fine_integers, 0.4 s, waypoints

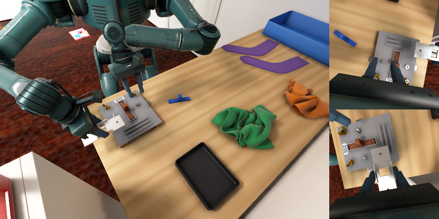R 515 -133 89, -11 32 -94, 94 33 0, 49. L 401 3 106, 36 13 -92, 32 -95 -1, 36. Base. Camera 817 -13 539, -57 18 -80, 27 96 2
51504,-13347,8853,-16459,-23217,-2899,4925,40117,267,10563,-29731,-4828,-5943,3623,0,0,0

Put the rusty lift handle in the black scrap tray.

52473,-14170,8856,-16514,-23274,-2910,3777,40413,-4841,8727,-29739,-5121,-5918,3623,-15,-10,1
